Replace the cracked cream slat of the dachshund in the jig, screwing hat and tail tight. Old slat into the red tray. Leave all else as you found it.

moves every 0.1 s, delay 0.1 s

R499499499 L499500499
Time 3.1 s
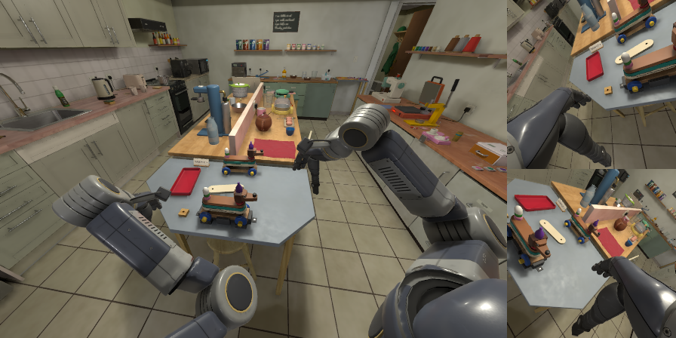C536 R539583351500600500473500596096t515488623i521606624m504606625r487607622l472604602e603576297 L424605329500600500527500404096t515512623i521394624m504394625r487393622l472396602e485597277 E484536

R499498499 L499498499
R499494498e500495500 L499494498e500494500
R500488498e500489500 L500488498e500488500
R500482498e500483500 L500483499e500483500
R499478498e499480501 L499478499e499480501
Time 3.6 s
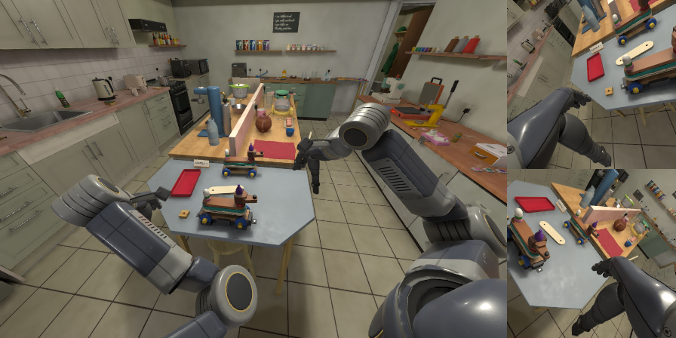C536 R539582351500600500473500596096t515488623i521606624m504606625r487607622l472604602e603576297 L424605329500600500527500404096t515512623i521394624m504394625r487393622l472396602e485597277 E484536

R499474499e499476502 L499474499e499476502
R499475499e499477502 L499475498e499477502
R499477499e499479501 L499478498e500479501
R499479498e499480501 L499480499e500480500
R499479498e500480500 L500480499e500480500
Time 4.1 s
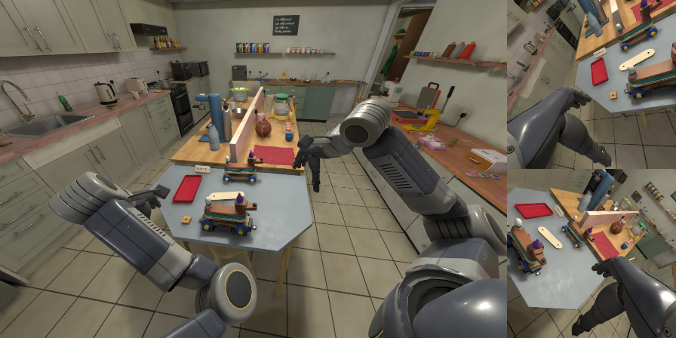C536 R539581351500600500473500596096t515488623i521606624m504606625r487607622l472604602e603575298 L424604329500600500527500404096t515512623i521394624m504394625r487393622l472396602e485596278 E484536

R499480498e500481500 L500481498e500481500
R499481499e500482500 L499481498e500482500
R499480499e499481501 L499480499e499481500
R499479498e499480501 L499479499e499480500
R499478498e500480500 L499479498e500479500
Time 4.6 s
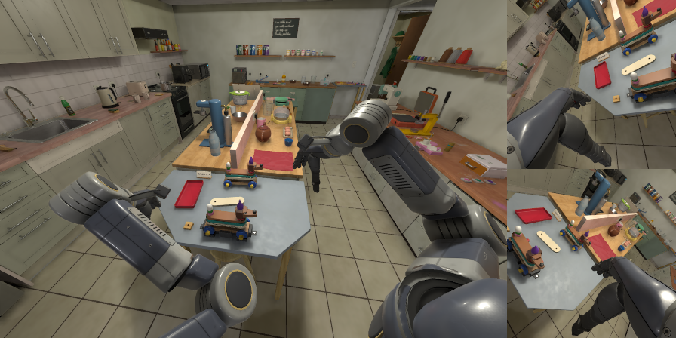C536 R539581351500600500473500596096t515488623i521606624m504606625r487607622l472604602e603575298 L424604329500600500527500404096t515512623i521394624m504394625r487393622l472396602e484596278 E484536

R499479498e500480500 L499479498e500479500
R499478499e500479500 L499479499e500479500
R500478499e500479500 L499479499e500479500
R499478498e500479501 L499478498e500479500
R499479498e500480501 L500479498e500479500
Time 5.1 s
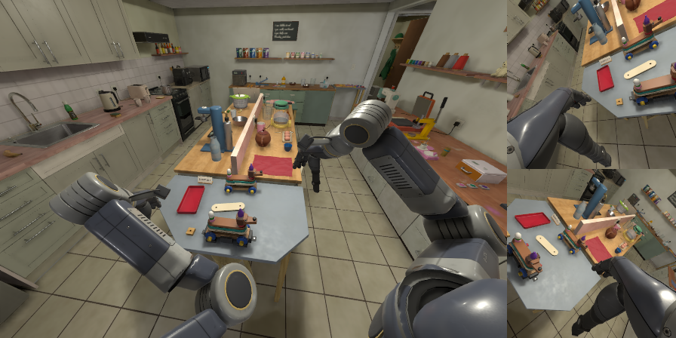C536 R539581351500600500473500596096t515488623i521606624m504606625r487607622l472604602e603575298 L424604329500600500527500404096t515512623i521394624m504394625r487393622l472396602e484596278 E484536

R499480498e500481500 L499480498e500481500
R499482498e500482500 L499483499e500482499
R499486498e500485499 L499487499e500484497
R499491499e500491499 L500492498e500490498
hold
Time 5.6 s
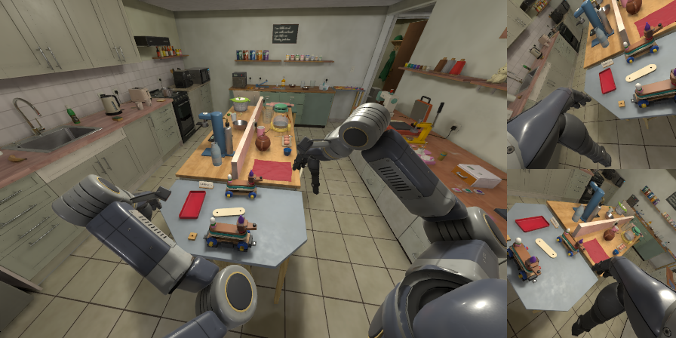C536 R539583351500600500473500596096t515488623i521606624m504606625r487607622l472604602e603577297 L424606329500600500527500404096t515512623i521394624m504394625r487393622l472396602e485597277 E484536

L499499499
hold
hold
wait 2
Li501500500r500505501
Lm501500500r500528499l501515506
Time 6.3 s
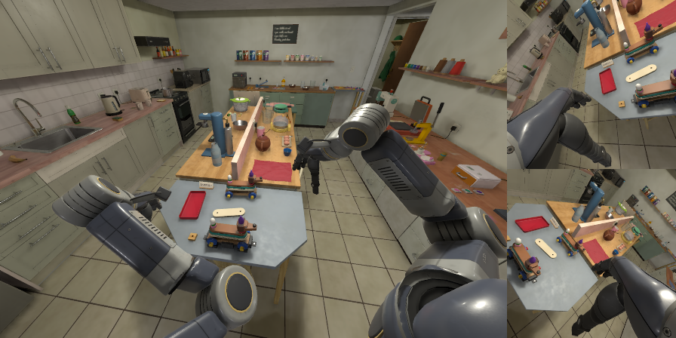C536 R539583351500600500473500596096t515488623i521606624m504606625r487607622l472604602e603576297 L424605329500600500527500404096t515512623i521394624m504394625r487393622l472396602e485597277 E484536

Li502500500m502500500r501560478l505546502
Lr502559452l507563477
Lr504534448l506547454
Ll503519458
Ll500500480
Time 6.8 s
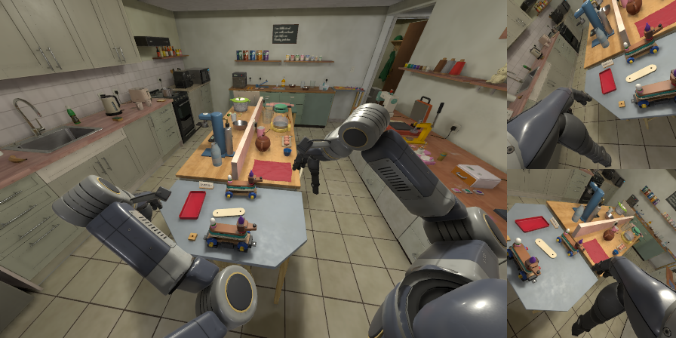C536 R539583351500600500473500596096t515488623i521606624m504606625r487607622l472604602e603576297 L424605329500600500527500404096t515512623i523394624m506394625r490460573l479463573e485597277 E484536

Lr500499497l500498494
Lr500500499l500499497
Ri501500500r500495501 Lr500500499l501500498
Rm501500500r500472499l501485506
Ri502500500m502500500r501440477l505454502
Rr502442452l507437477
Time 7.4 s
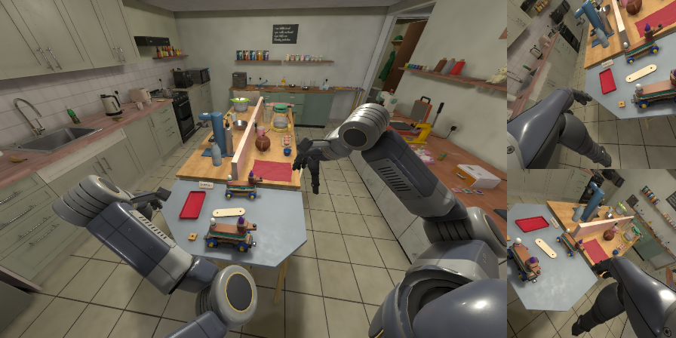C536 R539583351500600500473500596096t515488623i522605624m504606625r487588622l473595606e603576297 L424605329500600500527500404096t515512623i523394624m506394625r490460566l479461560e485597277 E484536

Rr505467448l506453454
Rr503492468l504481457
Rr500500488l500499479
Rl501500496
Rl501501498
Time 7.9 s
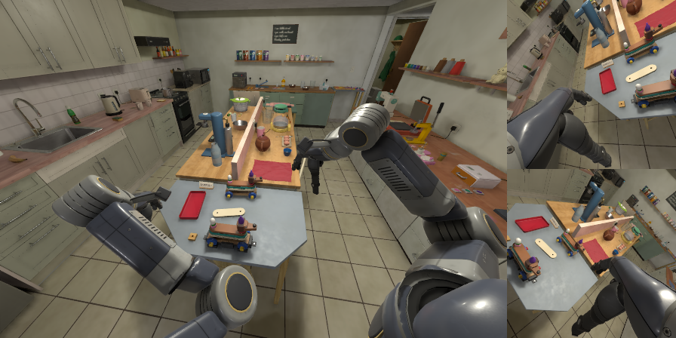C536 R539583351500600500473500596096t515488623i523606624m506606625r490540567l478538562e603576297 L424605329500600500527500404096t515512623i523394624m506394625r490460566l479461560e485597277 E484536

Rl501500498 L499498499501500500500
Rl500501498 L498495501502501501500
L496491504503503502500e494502504
L495487507504504503500e489503506
L494483509506505505500e488503506
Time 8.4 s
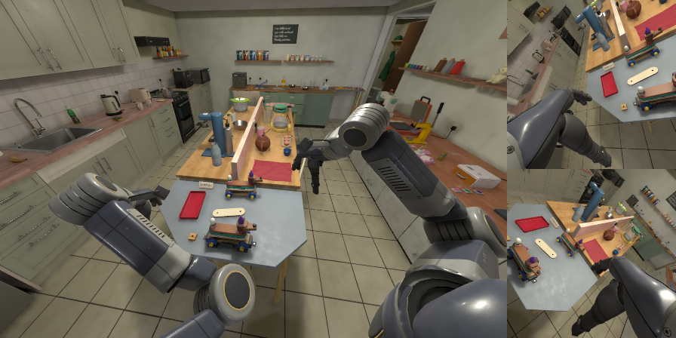C536 R539583351500600500473500596096t515488623i523606624m506606625r490540567l479539560e603576297 L423602331497600504523505403096t515512623i523394624m506394625r490460566l479461560e482598279 E484536

L494480511507506506500e487503506
L494477512507507507500e484504508
L494474513508509509500e481504509
L494471513509510510500e479505509
L495470513508511511500e476505509
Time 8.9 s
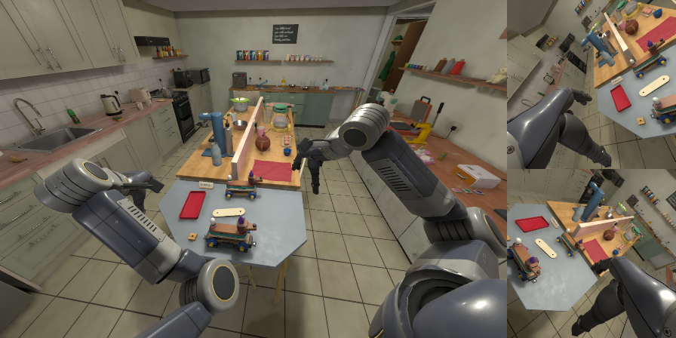C536 R539583351500600500473500596096t515488623i523606624m506606625r490540567l479539560e603576297 L420588340484597520507521402096t515512623i523394624m506394625r490460566l479461560e473599283 E484536

L497470513508512513500e473505508
L499471513507514515500e471506507
L502473512506515516500e468506506
L504477511504516517500e466506505
L506482510503517518500e464507503
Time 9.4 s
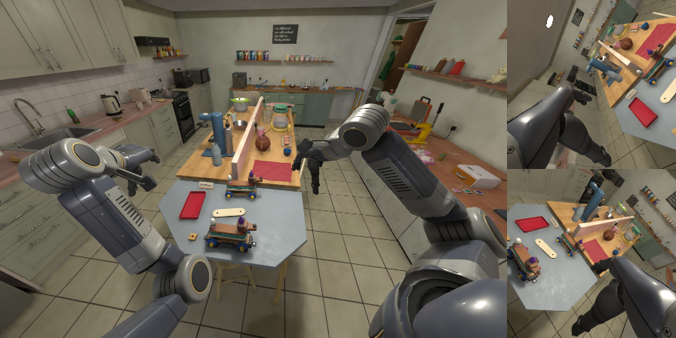C536 R539583351500600500473500596096t515488623i523606624m506606625r490540567l479539560e603577297 L420573348465586537473529408096t515512623i523394624m506394625r490460566l479461560e457602287 E484536

L508486509501518519500e462506502
L510488509500520520500e461503501
L513489509500522521500e461499500
L516489507500523522500e460496499
L517491506499525523500e458492499
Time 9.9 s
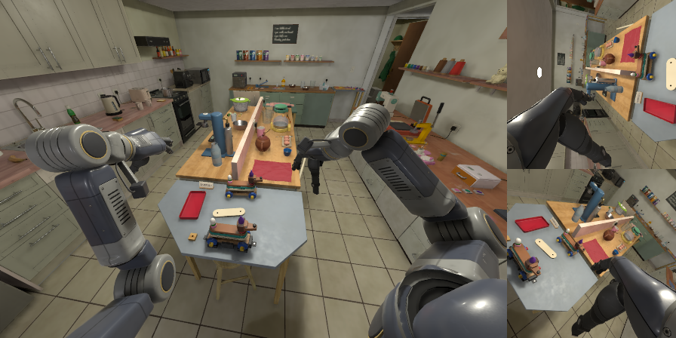C536 R539583351500600500473500596096t515488623i523606624m506606625r490540567l479539560e604576297 L426566354451568554432509427096t515512623i523394624m506394625r490460566l479461560e435603288 E484536

L517495504497526524500e457488498
L516504501495526523500e457488494
L512513498492525522500e457486491
L507522496489524521500e458485489
L501530492487523519500e459485486
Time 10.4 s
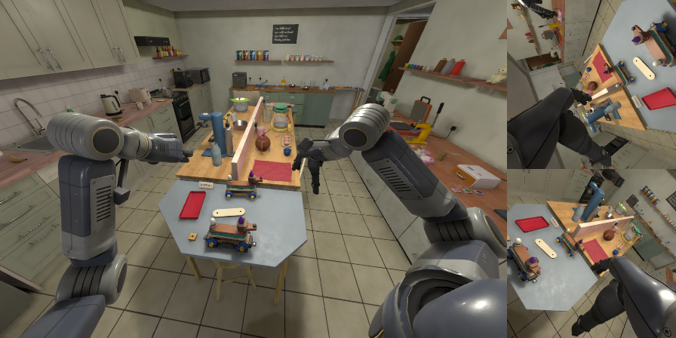C536 R539583351500600500473500596096t515488623i523606624m506606625r490540567l479539560e604576297 L434570356454555570411467468096t515512623i523394624m506394625r490460566l479461560e412596284 E484536

L495537488484522517500e460485482
L490542484482520514500e461484479
L485545479480518510500e464485477
L480546474479516507500e467485476
R500499498 L476545470478515505500e470484475
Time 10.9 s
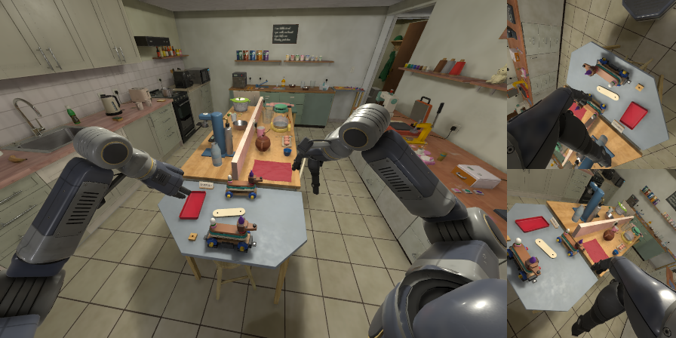C536 R539582351500600500473500596096t515488623i523606624m506606625r490540567l479539560e604576297 L428594347464568564420442516096t515512623i523394624m506394625r490460566l479461560e391588273 E484536

L474544466478512502500e472483473
L474542463478509499500e475485472
L474538460479507496500e479486473
L474533459481505494500e482486474
L476530459482502493500e484487474
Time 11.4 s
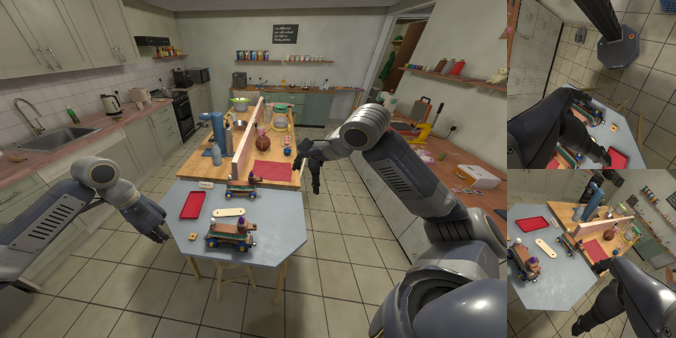C536 R539583351500600500473500596096t515488623i523606624m506606625r490540567l479539560e604576297 L414618326475589538425457550096t515512623i523394624m506394625r490460566l479461560e378580257 E484536

L478526460483501493500e487486477
L481521462485500492500e490489479
L483517464487498491500e491490478
L486515467489497492500e493492481
L488511470491497493500e495493485
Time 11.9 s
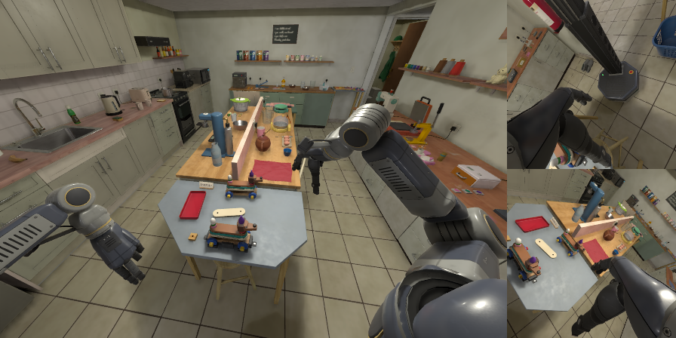C536 R539583351500600500473500596096t515488623i523606624m506606625r490540567l479539560e604576297 L404630305489599512419484557096t515512623i523394624m506394625r490460566l479461560e372574244 E484536

L490509474492497493500e496493487
L492507478494497494500e497494490
L494505483495497495500e498495492
L496503487496498496500e499497495
L498502491498499498500e499497497
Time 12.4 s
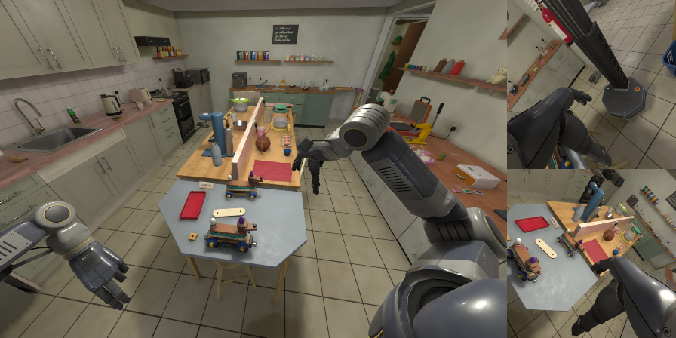C536 R539583351500600500473500596096t515488623i523606624m506606625r490540567l479539560e604577297 L400634294499600501416499554096t515512623i523394624m506394625r490460566l479461560e370571237 E484536

L499501494499499499500e499497497
Le500500500
hold
hold
hold
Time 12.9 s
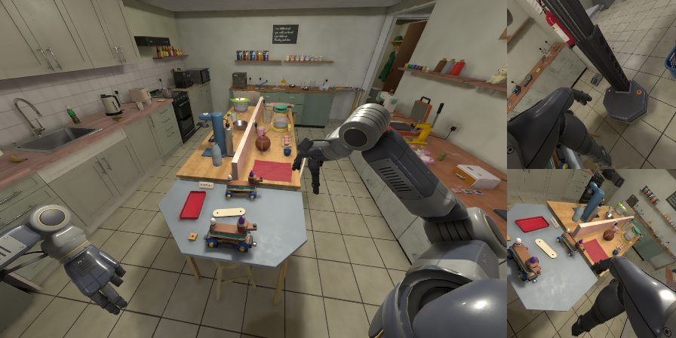C536 R539583351500600500473500596096t515488623i523606624m506606625r490540567l479539560e604576297 L400634293500600500415500553096t515512623i523394624m506394625r490460566l479461560e370571236 E484536

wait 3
L501499498
hold
hold
R497503496500501500500t500502501i500496501m500498500 Lt500498501i501504501m500502500
R493509493500502500500t500510501i500486501m500489500 Lt500490501i501514501m500511500
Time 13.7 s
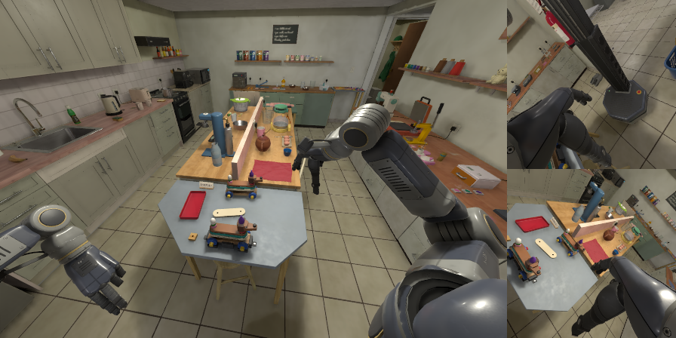C536 R538583350500600500474500596096t515488623i523605625m506606625r490540567l479539560e604577297 L400634293500600500415500553096t515512623i523395625m506394625r490460566l479461560e370571236 E484536

R486517487500504500500t500511501i501486501m500488500 Lt500489501i500514501m500512500
R480523482500506500500t500514501i501489500m500488500 Lt500486501i500511500m500512500
R475530478500508500500t500512500i500489500m500488500 Lt500488500i500511500m500512500
R472534475500509500500t500512500i500489500m500488500e488508511 Lt500488500i500511500m500512500
R470536474500509500500t500512500i500489500m501488500e489496514 Lt500488500i500511500m500512500
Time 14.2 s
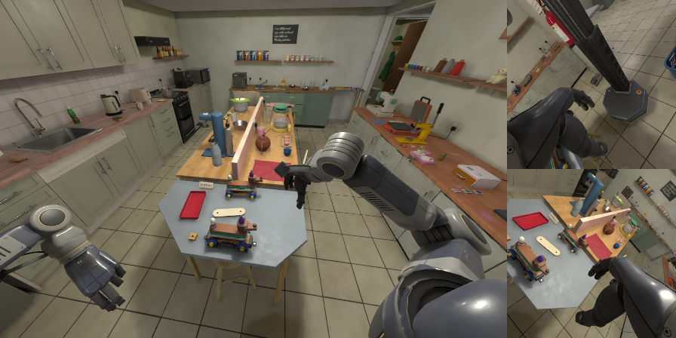C536 R527597341500600500486500599062t515507625i524583626m506586625r490540566l479539560e600582301 L400634293500600500415500553063t515493625i524417626m506414625r490460566l479461560e370571236 E484536

R471536474501509500500t500511500i500490500m501488500e484492518 Lt500489500i500511500m500512500
R471536474500510500500t500510500i500495500m500495500e479491524 Lt500490500i500505500m500510500
R470536474500510500500t500502500i500496500m500495500e470486530 Lt500498500i500505500m500505500
R470536475500510500500t500502500m500497500e462481533 Lt500498500m500503500
R471535475500510501500t500502499i500496499r500500499e455480532 Lt500498500
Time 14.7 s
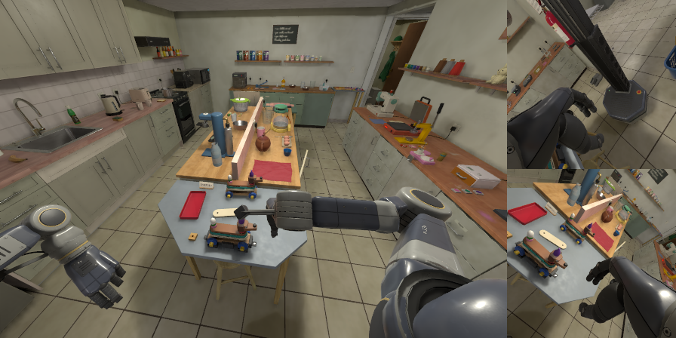C536 R510618327501600500504500600041t515518625i524574626m506575625r490540567l479539560e586575315 L400634293500600500415500553040t515482625i524427626m506426625r490460566l479461560e370570236 E484536

R471535474500510501500t501514497i499492498m500493498r500500497l500500498e446483530 Lt501486497i499507498m500507498r500500498l500500498
R472535474500509500500t500503500i500498500m500498500r500500499l500500499e438489525 Lt500497499i500502499m500502499r500500499l500500499
R475532477500508500500t500498501i500503501m500501501r500500501l500500501e441492518 Lt500501500i500499500m500499500r500500501
R478527480500507500500m500503501l500500501e447496511 Lr500500501l500500501
R485518486499506501500e466501505 L501499499
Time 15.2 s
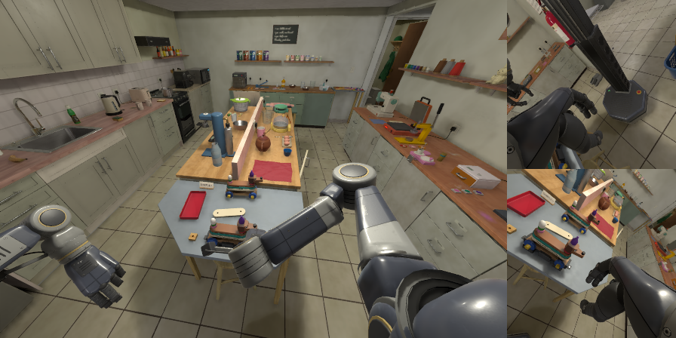C536 R496636315501600501519499598036t515522624i524572626m507573626r490540566l479539560e555569327 L400634292500600500415500553034t515478624i524429625m506428625r490460566l479461559e370571236 E484536

R492511491499504501500
R498505495
hold
hold
hold
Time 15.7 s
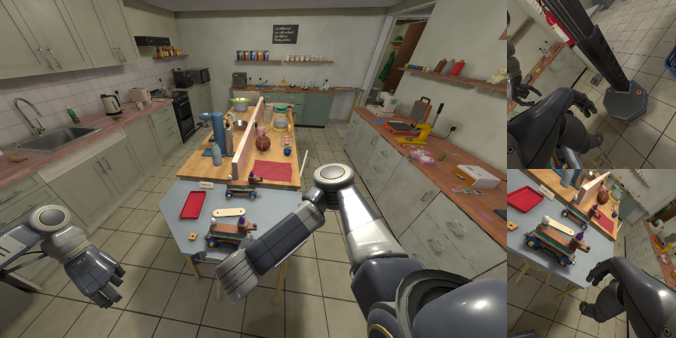C536 R493639313500600500523500597038t515521625i524573626m507573625r490540566l478539560e550571327 L400634292500600500415500553036t515479624i524429625m506428625r490460566l478461560e370570236 E484536

hold
hold
hold
R502499499
hold
hold
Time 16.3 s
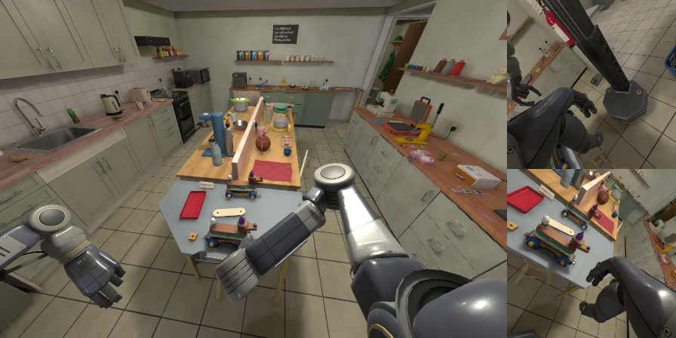C536 R493639313500600500523500597038t515521625i524573626m507573625r490540566l478539560e550571327 L400634292500600500415500553036t515479624i524428625m506428625r490460566l478461560e370571236 E484536

hold
B502501498
B508506492
B517512484
B526518475
B534522468
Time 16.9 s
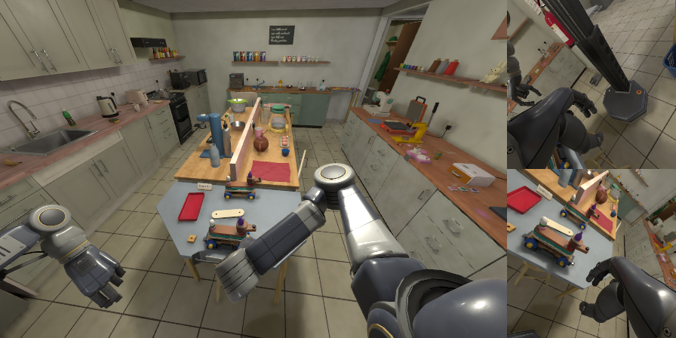C536 R492639314500600500523500597038t515521625i524573626m507573625r490540566l478539560e548571330 L400633293500600500415500553036t515479624i524428625m506428625r490460566l478461560e367571241 E484536

B541527461
B547530456
B551532452
B553533451
B553533450
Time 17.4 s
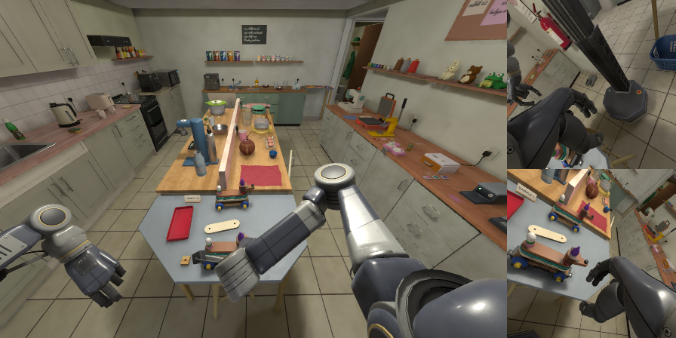C536 R493639314500600500523500597038t515521625i524573626m507573625r490540566l478539560e550571329 L400634293500600500415500553036t515479624i524428625m506428625r490460566l478461560e368571242 E484536

B552533450
B549531453
B545529457
B540526462
B533522469
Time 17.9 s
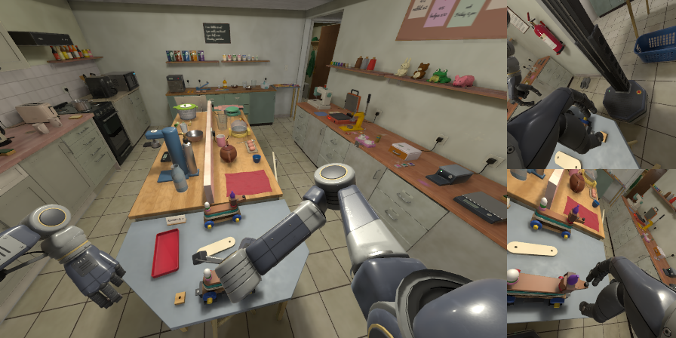C537 R494639313500600500523500597038t515521625i524573626m507573625r490540566l478539560e551571328 L401634292500600500415500553036t515479624i524428625m506428625r490460566l478461560e369570239 E484536

B524516476
B516510484
B507505493
hold
hold
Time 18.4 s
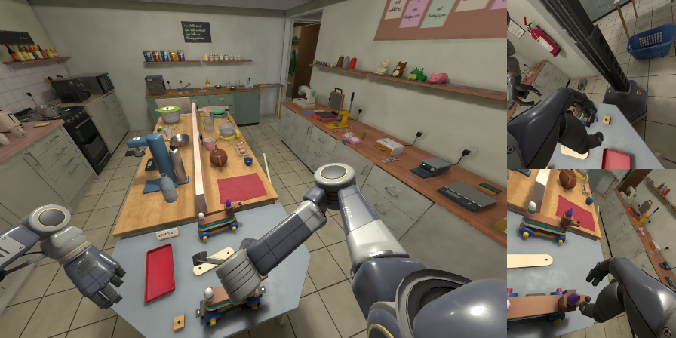C537 R494639312500600500523500597038t515521625i524573626m507573625r490540566l478539560e551571326 L401634292500600500415500553036t515479624i524428625m506428625r490460566l478461560e371570234 E484536

hold
hold
hold
hold
hold
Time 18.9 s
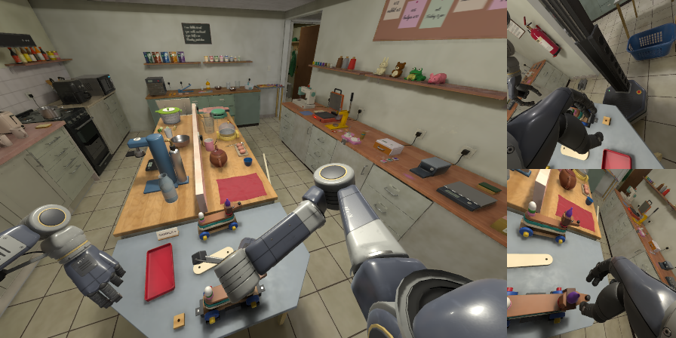C536 R493639313500600500523500597038t515521625i524573626m507573625r490540566l478539560e550571327 L400634293500600500415500553036t515479624i524428625m506428625r490460566l478461560e370571236 E484536

hold
R502499498 E501501
E512514
E534538
E555562
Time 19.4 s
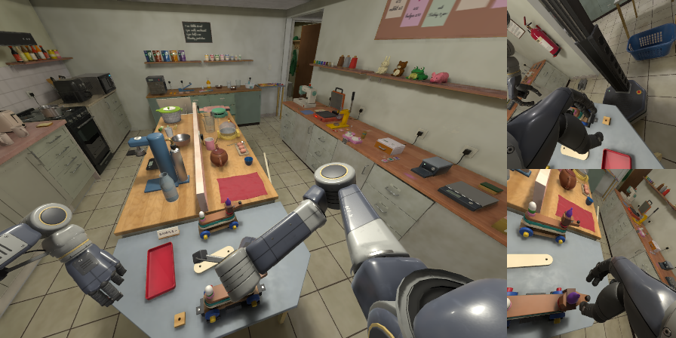C538 R495638314500600500525500597038t515521625i524573626m507573625r490540566l478539560e553570326 L402633295500600500417500555036t515479624i524428625m506428625r490460566l478461560e370570240 E485538

E562570
E548555
hold
hold
hold
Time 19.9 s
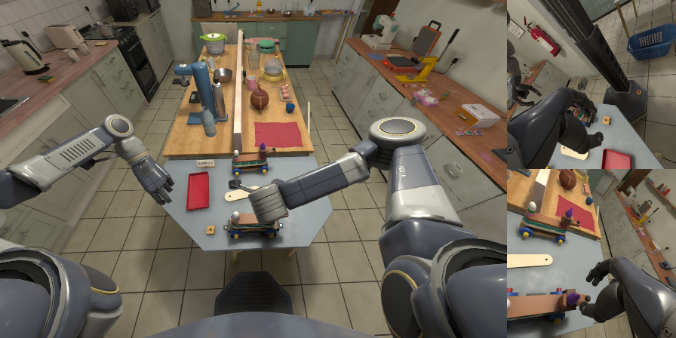C554 R517632315500600500548500588038t515521625i524573626m507573625r490540566l478539560e575564313 L422627320500600500433500574036t515479624i524428625m506428625r490460566l478461560e377564274 E500554

hold
hold
hold
R501505499
R501512499
R500520499500499500500
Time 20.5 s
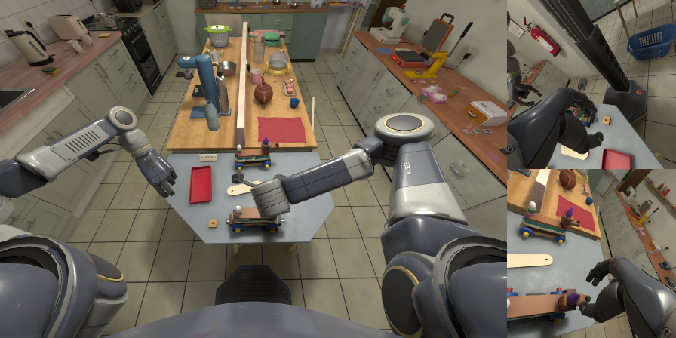C555 R517634315500600500549500587038t515521625i524573626m507573625r490540566l478539560e576566312 L422627321500600500433500574036t515479624i524428625m506428625r490460566l478461560e378564275 E500554

R500525499
R501527499e496510500
R501526498
R501520498
R501514499
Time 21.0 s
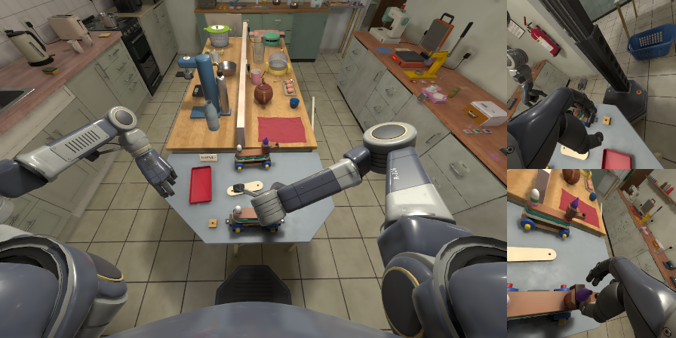C555 R517647315500600500548500588038t515521625i524573626m507573625r490540566l478539560e574572312 L422627321500600500433500574036t515479624i524428625m506428625r490460566l478461560e378564275 E500554

R501507499
hold
hold
hold
Re508516493
Re516532485
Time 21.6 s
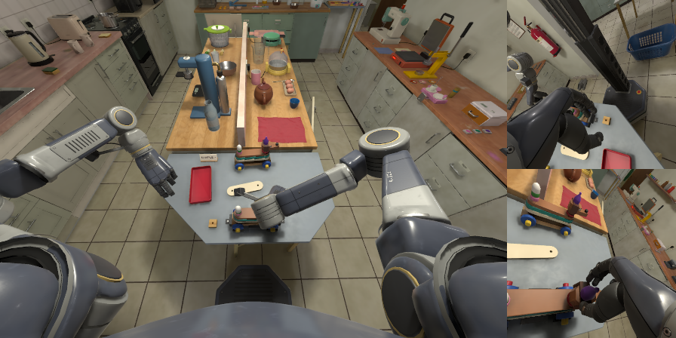C555 R517650315500600500548500588038t515521625i524573626m507573625r490540566l478539560e575576311 L422627321500600500433500574036t515479624i524428625m506428625r490460566l478461560e378564275 E500554

R501500499e517540479
Re514539477
Re511538475
Re508536474
Re505535472
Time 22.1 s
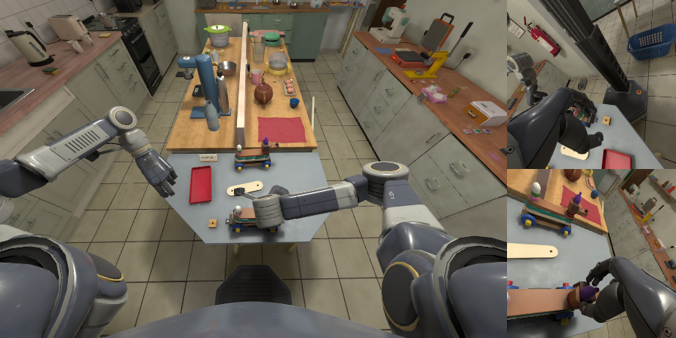C555 R517650315500600500548500588038t515521625i524573626m507573625r490540566l478539560e581597298 L422627321500600500433500574036t515479624i524428625m506428625r490460566l478461560e377564275 E500554

Re502534470
Re499532469
Re496531469
Re494529468
Re491527466
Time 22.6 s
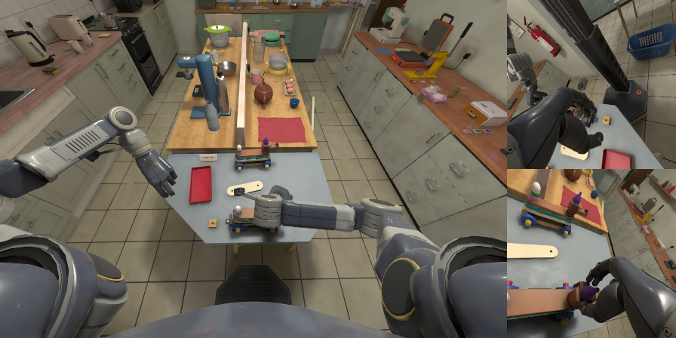C555 R517650315500600500548500588038t515521625i524573626m507573625r490540566l478539560e580614281 L422627321500600500433500574036t515479624i524428625m506428625r490460566l478461560e378564275 E500554

Re489524466
Re491516476 L501500499
hold
hold
hold
